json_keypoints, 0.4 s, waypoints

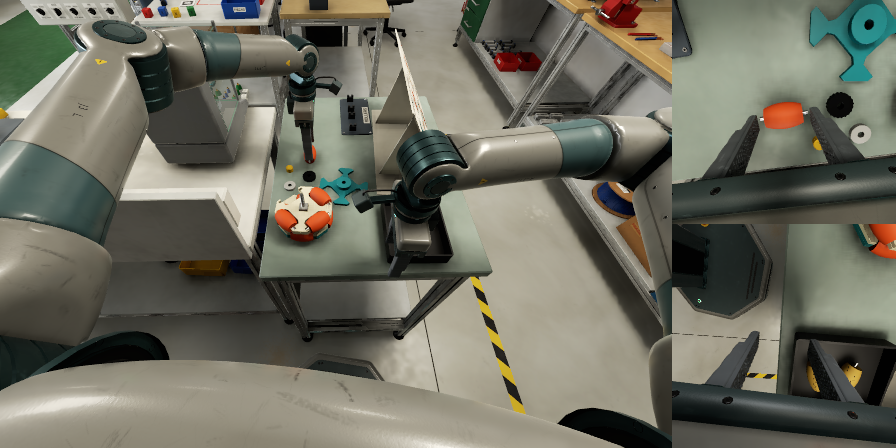R 396 -73 88, 0 0 -100, 100 10 0, 69. L 755 187 48, 0 0 -100, -99 -16 0, 72. Base. Head 8 56. Camera 127 11 589, 55 8 -83, 15 -99 0
{"right": {"points": [396.2, -72.8, 207.8, 351.9, -77.0, 87.8, 440.4, -68.5, 87.7]}, "left": {"points": [754.4, 187.2, 168.1, 709.3, 179.5, 48.0, 800.2, 194.6, 48.3]}, "base": [0.0, 0.0, 0.000], "head": [0.147, 0.978]}

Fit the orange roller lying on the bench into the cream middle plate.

{"right": {"points": [396.2, -72.8, 207.8, 351.8, -77.0, 87.9, 440.4, -68.4, 87.8]}, "left": {"points": [754.7, 187.1, 158.9, 709.7, 179.5, 38.7, 800.6, 194.5, 39.0]}, "base": [0.0, 0.1, 0.000]}
